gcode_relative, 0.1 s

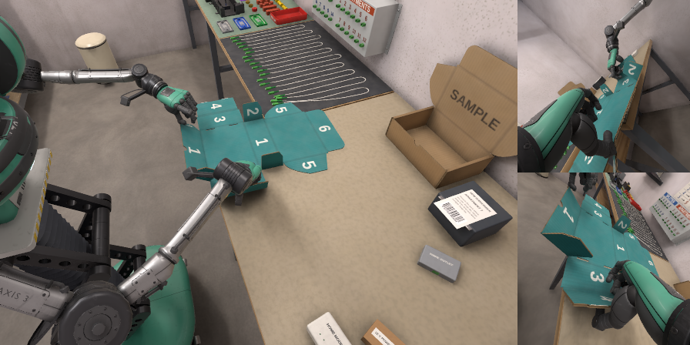R 502 -34 27, 1 1 -100, 42 91 1, 28, tips 16 17 107, 16 76 107, 6 43 74, -10 40 66, -21 39 60. L 415 256 58, 41 -38 -83, -44 72 -54, 29, tips 17 -17 107, 16 -77 108, 6 -43 75, -10 -40 66, -22 -39 59. Base. Camera 419 -531 693, 17 62 -76, 95 -30 -4

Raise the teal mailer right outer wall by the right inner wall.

T1 G91 G1 X-0.5 Y-1.0 Z5.4 A0.0 B0.0 C0.0 S27.7
T2 G91 G1 X2.1 Y0.4 Z7.1 A0.0 B0.0 C0.0 S28.2
